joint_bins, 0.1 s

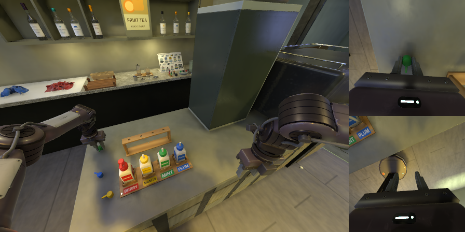R joints 142 67 -128 136 -84 21 -31, 341 -262 222, 0 0 -100, 9 -100 0, 44. L joints 88 38 -124 39 -65 26 -65, 591 469 26, 0 0 -100, 31 -95 0, 24. Torso joints 823. Base. Camera 143 1 646, 78 0 -63, 0 -100 0

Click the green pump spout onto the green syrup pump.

128 128 128 128 128 128 128 103 138 135 132 145 120 120 134 30 128 128 128 128
